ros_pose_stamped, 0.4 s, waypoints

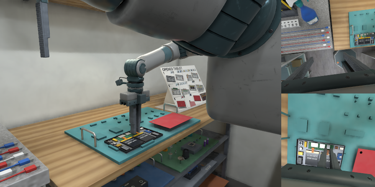R 488 -67 34, 0 0 -100, -3 -100 0, 12. L 439 367 349, 0 0 -100, 0 -100 0, 128. Base. Camera -35 497 345, 65 -74 -20, -75 -66 0
right_pose: {position: {x: 0.4883, y: -0.0666, z: 0.0343}, orientation: {x: -1.000, y: 0.014, z: 0.000, w: 0.001}}
right_gripper: {position: 0.0118}
left_pose: {position: {x: 0.4389, y: 0.3666, z: 0.3493}, orientation: {x: 1.000, y: 0.000, z: -0.001, w: 0.000}}
left_gripper: {position: 0.1280}
base: {forward: 0.0000, left: 0.0000, turn_left: 0.000}

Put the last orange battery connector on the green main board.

right_pose: {position: {x: 0.4885, y: -0.0665, z: 0.0339}, orientation: {x: -1.000, y: 0.015, z: 0.001, w: 0.001}}
right_gripper: {position: 0.0148}
left_pose: {position: {x: 0.4390, y: 0.3668, z: 0.3495}, orientation: {x: 1.000, y: 0.001, z: -0.001, w: 0.000}}
base: {forward: -0.0003, left: -0.0001, turn_left: 0.000}
